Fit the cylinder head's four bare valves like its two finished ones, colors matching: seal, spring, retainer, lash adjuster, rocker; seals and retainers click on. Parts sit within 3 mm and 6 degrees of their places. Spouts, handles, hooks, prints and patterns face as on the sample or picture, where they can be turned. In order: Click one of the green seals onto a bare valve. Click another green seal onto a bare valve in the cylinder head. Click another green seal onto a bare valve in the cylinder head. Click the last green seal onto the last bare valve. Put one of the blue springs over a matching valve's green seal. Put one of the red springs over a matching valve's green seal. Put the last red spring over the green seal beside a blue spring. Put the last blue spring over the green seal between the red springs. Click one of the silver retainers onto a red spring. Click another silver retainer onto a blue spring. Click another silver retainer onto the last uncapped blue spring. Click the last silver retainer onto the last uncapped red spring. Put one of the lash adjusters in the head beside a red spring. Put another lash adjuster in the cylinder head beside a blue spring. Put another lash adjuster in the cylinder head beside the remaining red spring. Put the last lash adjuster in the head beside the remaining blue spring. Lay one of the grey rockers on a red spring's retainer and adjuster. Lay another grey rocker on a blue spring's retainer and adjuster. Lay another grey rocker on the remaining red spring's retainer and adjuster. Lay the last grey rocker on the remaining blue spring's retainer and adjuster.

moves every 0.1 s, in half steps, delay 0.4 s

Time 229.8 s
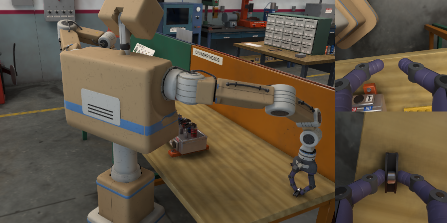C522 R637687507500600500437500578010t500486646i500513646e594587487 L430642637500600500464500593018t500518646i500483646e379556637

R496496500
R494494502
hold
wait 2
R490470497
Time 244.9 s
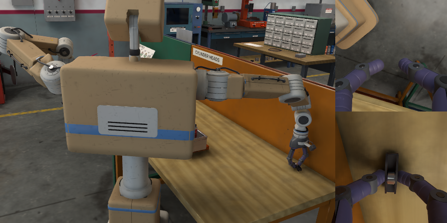C522 R652687555507600502405507469011t500486645i500513646e615587520 L393642581500600500422500563018t500518646i500483646e350556555

R477468509
R455454519
R430448531
R413446540
R409450542500496502500
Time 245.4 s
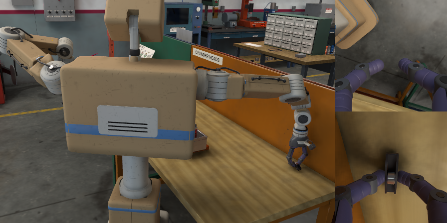C522 R650684556507600502405507468011t500486645i500513646e616585518 L393642581500600500422500563018t500518646i500483646e350556555

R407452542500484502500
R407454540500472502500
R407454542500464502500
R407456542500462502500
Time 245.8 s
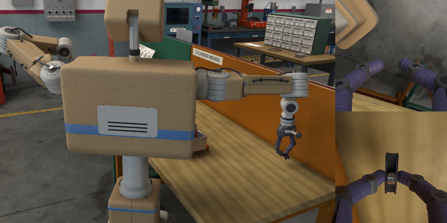C522 R634673565507600502406508467011t500486645i500513646e617582516 L393642581500600500422500563018t500518646i500483646e350556555

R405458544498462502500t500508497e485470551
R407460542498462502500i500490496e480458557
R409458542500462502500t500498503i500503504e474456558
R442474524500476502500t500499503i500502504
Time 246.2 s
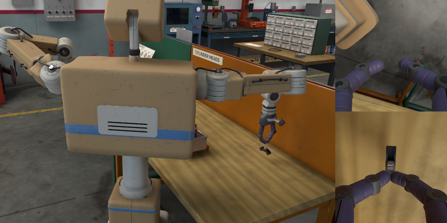C522 R614664574506600504416507446000t500492643i500504643e615579521 L393642581500600500422500563018t500518646i500483646e350556555

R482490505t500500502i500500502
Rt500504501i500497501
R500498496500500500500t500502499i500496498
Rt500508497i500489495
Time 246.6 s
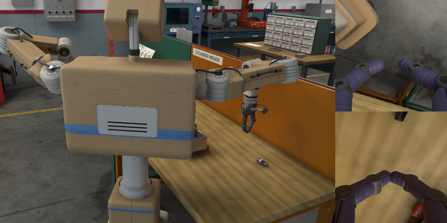C522 R597657582505600505432507427000t500491645i500507646e611571532 L393642581500600500422500563018t500518646i500483646e350556555

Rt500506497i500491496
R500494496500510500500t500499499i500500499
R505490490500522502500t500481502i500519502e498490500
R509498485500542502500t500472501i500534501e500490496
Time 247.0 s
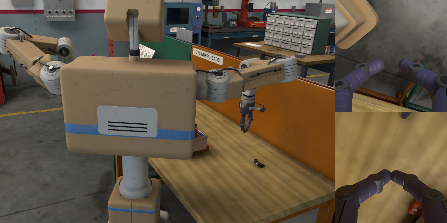C522 R597657582505600505433507426000t500492646i500505646e611571532 L393642581500600500422500563018t500518646i500483646e349556555

R511512481500560502500t500468500i500535500
R512520477500570502500
R514522477500570500500
R514524477500570500500
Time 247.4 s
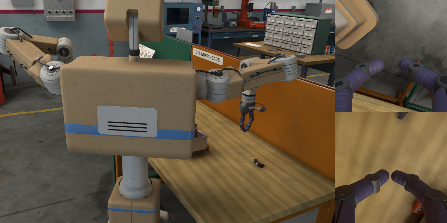C522 R598656581505600504421506439024t500478648i500518648e611570531 L393642581500600500422500563018t500518646i500483646e349556555

R512526477500570502500
R512524477500572502500
R514524477500572502500
R514524477500570502500
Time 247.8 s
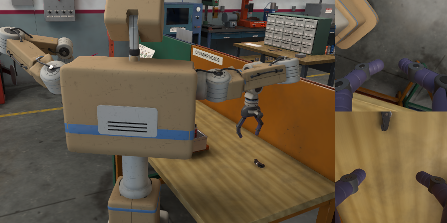C522 R601662576505600501401505486068t500457646i500542646e613574528 L393642581500600500422500563018t500518646i500483646e349556555

R512524477502570502500
R512522477506566498500
R509518479513560493500
R507516480515556487500
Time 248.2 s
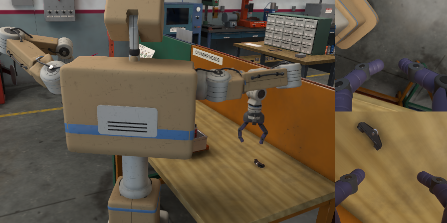C522 R604668572503600498408503539069t500457646i500543646e614577526 L393642581500600500422500563018t500518646i500483646e349556555

R505516480517554481500
R507516480518542477500
R507518478518530475500
R508520476518518473500
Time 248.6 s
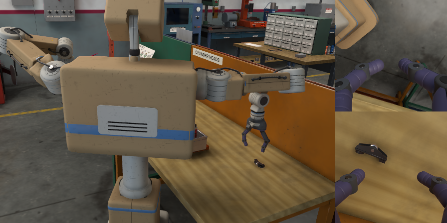C522 R606673567508600504435503576069t500457646i500543646e616580519 L393642581500600500422500563018t500518646i500483646e349556555

R510522473518506469500
R510518475518500469500
R507512478516498475500
R505506486509498485500
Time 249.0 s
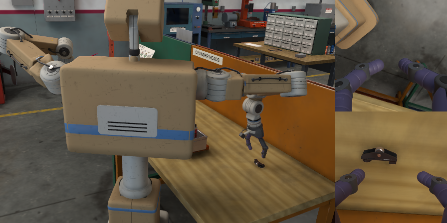C522 R609677564528595512456501590069t500457646i500543646e616583518 L393642581500600500422500563018t500518646i500483646e350556555

hold
hold
hold
hold
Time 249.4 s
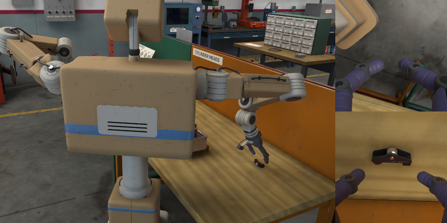C522 R611681560544587522456500590069t500457646i500543646e616586519 L393642581500600500422500563018t500518646i500483646e350556555

hold
R500498496
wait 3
R498514502502502498500
R498530506
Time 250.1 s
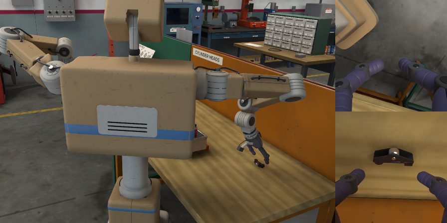C522 R611681559544587522455500589069t500457646i500543646e616586519 L393642581500600500422500563018t500518646i500483646e350556555

R498532504
R498524500
R498512498
hold
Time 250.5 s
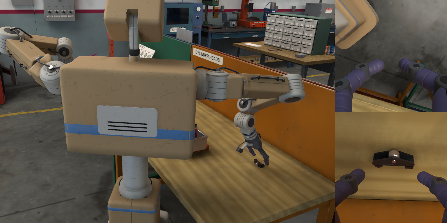C522 R611684560545586522456500590069t500457646i500543646e615588521 L393642581500600500422500563018t500518646i500483646e350556555

hold
Rt500505500i500495500
hold
R500498498t500505500i500495500
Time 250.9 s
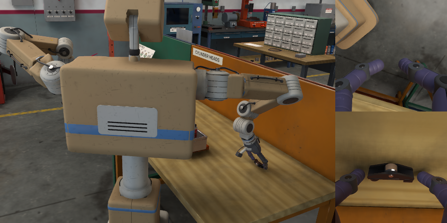C522 R611688560545586522456500590069t500457646i500543646e614589522 L393642581500600500422500563018t500518646i500483646e350556555

Rt500505500i500495500
Rt500505500i500495500
Rt500505500i500495500
Rt500503500
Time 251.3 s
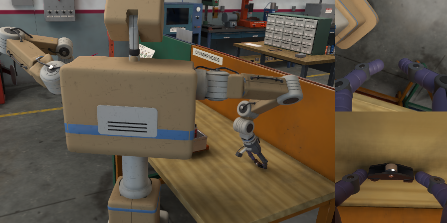C522 R611688560545586523456500590060t500462646i500538646e614589522 L393642581500600500422500563018t500518646i500483646e350556555

Rt500505499i500491499
hold
Rt500507499i500490499
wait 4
R498500498
hold
hold
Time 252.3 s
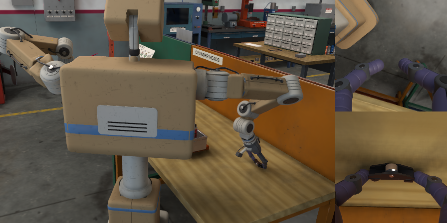C522 R611688560545586523456500590056t500464646i500536647e615589522 L393642581500600500422500563018t500518646i500483646e350556555

R492484499496502506500
R484470499493504514500
R474470500490508523500
R464480502488512529500
R460484501486514533500
R462488501486512535500
R462492501487512537500
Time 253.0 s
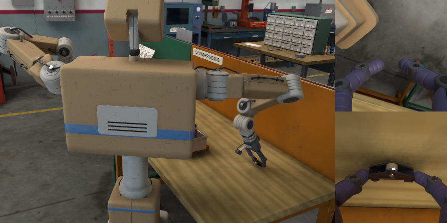C522 R609685560540590519458500591056t500464646i500536647e615587521 L393642581500600500422500563018t500518646i500483646e350556555

R462494501487512537500
R462494501487514537500
R462494501490512535500
R460496499491512538500
